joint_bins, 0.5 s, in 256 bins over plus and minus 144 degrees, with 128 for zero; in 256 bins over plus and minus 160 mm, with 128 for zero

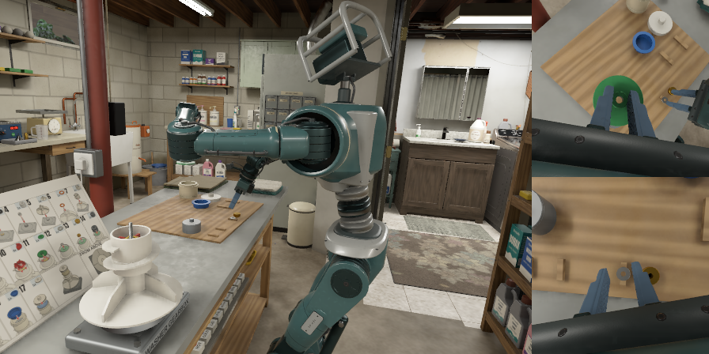R joints 70 43 -94 113 -131 65 56, 466 -120 78, 39 16 -91, 38 -93 0, 31. L joints 86 30 -77 88 -98 67 7, 581 36 279, 36 -44 -82, -78 -63 -1, 20. Torso joints 431. Base. Camera -192 1048 507, 39 -89 -22, -91 -41 5

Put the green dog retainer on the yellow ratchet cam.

126 127 126 126 125 125 129 71 128 128 128 128 128 128 128 0 127 128 128 128
